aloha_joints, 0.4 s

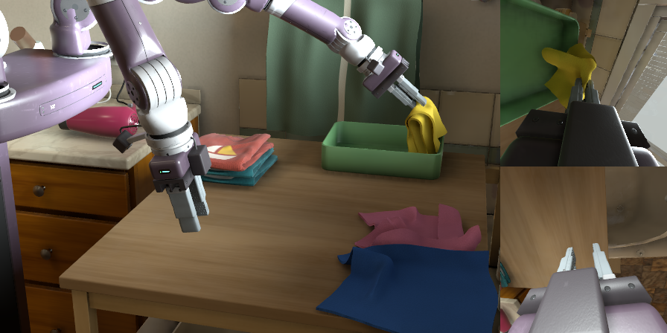R joints 15 21 47 81 29 26 -41, 474 -249 922, 17 17 -97, 4 -98 -17, 35. L joints 20 72 14 32 47 18 32, 765 388 955, 76 4 -65, 65 1 76, 9. Torso joints 756. Base. Camera 850 -1221 1383, -26 90 -34, 96 28 -1
[0.344, 1.265, 0.247, 0.562, 0.815, 0.313, 0.561, 0.10, 0.260, 0.369, 0.816, 1.419, 0.500, 0.460, -0.723, 0.37, 0.756, 0.000, 0.000, 0.000]

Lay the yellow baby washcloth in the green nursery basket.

[0.341, 1.358, 0.274, 0.435, 0.906, 0.297, 0.482, 0.06, 0.260, 0.369, 0.816, 1.420, 0.501, 0.460, -0.724, 0.37, 0.756, 0.000, 0.000, 0.000]
